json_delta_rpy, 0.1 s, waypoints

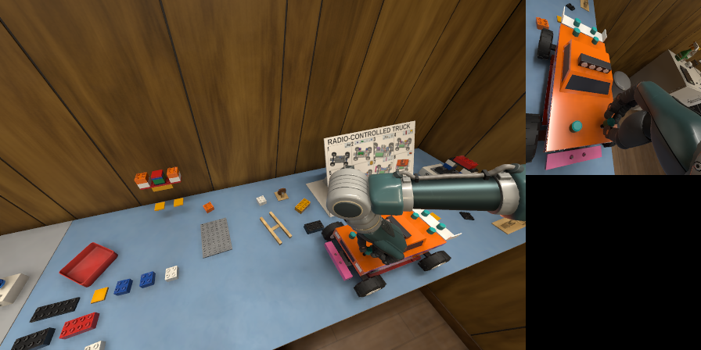R 382 -203 968, -1 -3 -100, -3 -100 3, 8, tips 14 34 124, 24 58 125, 6 57 125, -10 43 56, -22 42 51. Base. Camera 135 14 1399, 72 16 -67, 21 -98 0

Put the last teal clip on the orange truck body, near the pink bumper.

{"arm": {"position": {"x": 0.1, "y": 0.7, "z": 0.5}, "rotation": {"roll": 0.0, "pitch": -0.1, "yaw": 0.6}, "grip": 0.00, "thumb": {"thumb_x": -0.1, "thumb_y": 8.4, "thumb_z": -2.3}, "index": {"index_x": -0.9, "index_y": -4.8, "index_z": -1.9}, "middle": {"middle_x": -0.2, "middle_y": -4.4, "middle_z": -2.0}, "ring": {"ring_x": -0.5, "ring_y": -0.5, "ring_z": 0.4}, "little": {"little_x": 1.0, "little_y": 0.0, "little_z": 1.0}}, "base": {"forward": 0.1, "left": 0.0, "turn_left": 0.0}}
